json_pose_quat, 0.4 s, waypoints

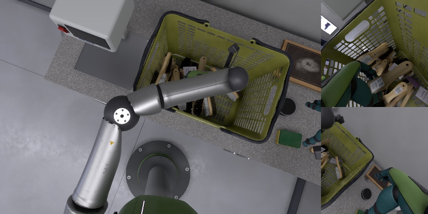R 440 -387 326, -1 0 -100, 100 -6 -1, 96, tips 15 -12 123, 21 106 124, 4 106 125, -13 107 122, -28 104 102. L 555 -69 153, -2 -14 -99, -11 -98 14, 33, tips 15 -23 124, 23 -70 125, 6 -71 125, -10 -41 57, -21 -41 51. Camera 359 52 945, 11 0 -99, 14 -99 1
{"right": {"position": [0.440, -0.387, 0.326], "rotation": [0.003, -0.728, -0.685, 0.003], "gripper": 0.096, "thumb": [0.015, -0.012, 0.123], "index": [0.021, 0.106, 0.124], "middle": [0.004, 0.106, 0.125], "ring": [-0.013, 0.107, 0.122], "little": [-0.028, 0.104, 0.102]}, "left": {"position": [0.555, -0.069, 0.153], "rotation": [0.069, 0.996, -0.055, -0.007], "gripper": 0.033, "thumb": [0.015, -0.023, 0.124], "index": [0.023, -0.070, 0.125], "middle": [0.006, -0.071, 0.125], "ring": [-0.010, -0.041, 0.057], "little": [-0.021, -0.041, 0.051]}}

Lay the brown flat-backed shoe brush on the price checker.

{"left": {"position": [0.548, -0.050, 0.229], "rotation": [0.085, 0.985, -0.147, -0.016], "gripper": 0.018, "thumb": [0.017, -0.042, 0.120], "index": [0.023, -0.059, 0.123], "middle": [0.006, -0.063, 0.123], "ring": [-0.010, -0.042, 0.056]}}
